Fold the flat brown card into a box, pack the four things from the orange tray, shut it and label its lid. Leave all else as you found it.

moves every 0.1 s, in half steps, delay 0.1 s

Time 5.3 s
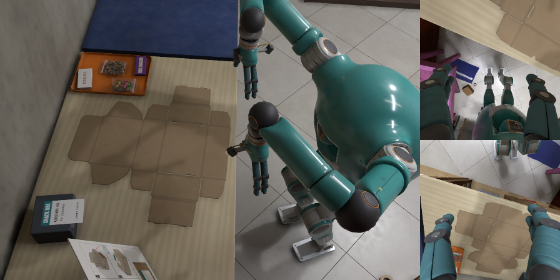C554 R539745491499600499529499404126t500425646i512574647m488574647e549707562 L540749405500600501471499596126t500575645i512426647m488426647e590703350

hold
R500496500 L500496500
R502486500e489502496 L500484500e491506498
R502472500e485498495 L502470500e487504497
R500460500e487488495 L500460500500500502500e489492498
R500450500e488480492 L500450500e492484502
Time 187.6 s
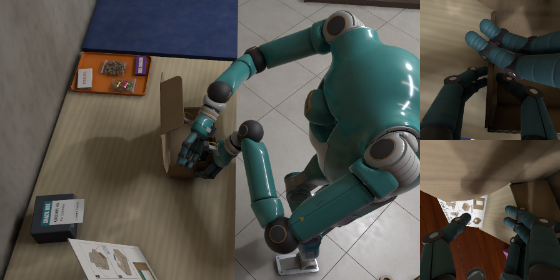C554 R491758418456547424524588541058t500457645i512534646m488532646e552755523 L505782424440580495493500600009t500518644i512491645m488491645e558749355

Ri500515500m500518499 Lt500480490i500517492m500515493
Ri500517500m500521499 Lt500481491i500518492m500517493
Ri500518500m500522499 Li500518492
Ri500519500m500523499
Ri500519500m500524499
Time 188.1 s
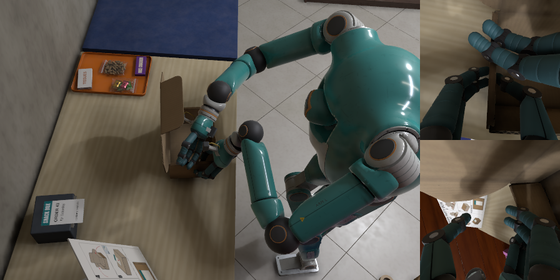C554 R491758418456547424524588541061t500457645i512536646m488534646e552755523 L504782423440580495493501600003t500514643i512493645m488493645e558749354

Ri500520500m500525499 Lt500482491
Ri500520500m500525498 Lt500483492i500514494m500513495
Ri500520500 Lt500489495i500509496m500508497
Ri500520500m500524497 Lt500493498i500506498m500505499
Ri500520499m500524497 Lt500496499i500504499m500503499
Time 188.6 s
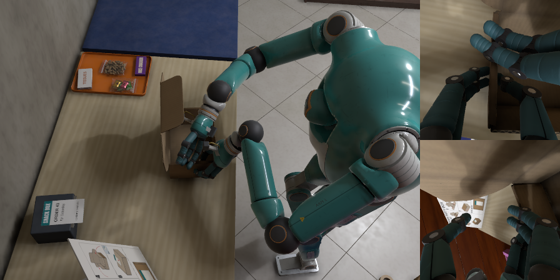C554 R491757418455547424523588541065t500457645i512539646m488539647e551755522 L505782424440580495493501600004t500515643i512493645m488493645e558749354

Ri500520499 Lt500498499i500503499m500502499
Rm500523496 Lt500500499i500502499m500501499
Rm500523496 Lt500501500i500502499
R500534500t500498500i500521499m500525496
R500512500t500489500i500530496m500535493 Li500501500m500501500
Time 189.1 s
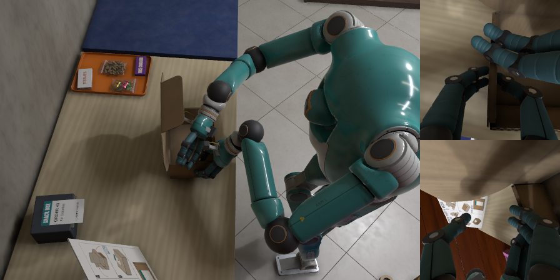C554 R491757418455547424523588541068t500457645i512542647m488541647e551755522 L505782424440580496493500600008t500516644i512491646m488491646e558749354

R500482502i500532495m500537492 L498498502i500499500m500500501e491488498
R513470542i500530494m500533492 Lt500501500i500498500m500498500e487480497
R529470596 L500496500t500502500i500496500m500496500e490478494
R534474630i500510497m500510497 Lt500501499i500495500m500495500e492480493
R531472633498500498500i500492502m500494503 L502496500t500509500i500486500m500485500e492480493
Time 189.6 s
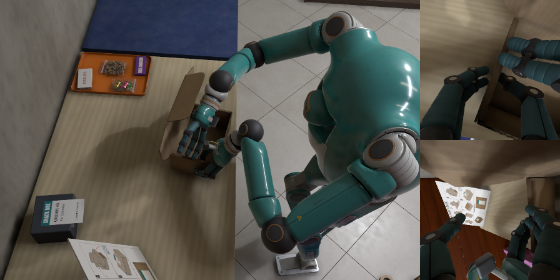C554 R495751430456547424523588541111t500447646i512574643m488576640e555752537 L505781424440580496493500600014t500520645i512489646m488488646e555745354

R520474633i500481504m500480506 L504486501503502495500t500511501i500487501m500485500e488472492
R511472635i500481504m500478506 L506466501507502492500m500490500e483454485
R509474635m500485503 L508440498512506487500i500495500e482436473
R506476634t500501500i500494501m500492501e574456586 L508420490517510482500t500501500e492436461
R508488631511508496500 L511424455521514483500
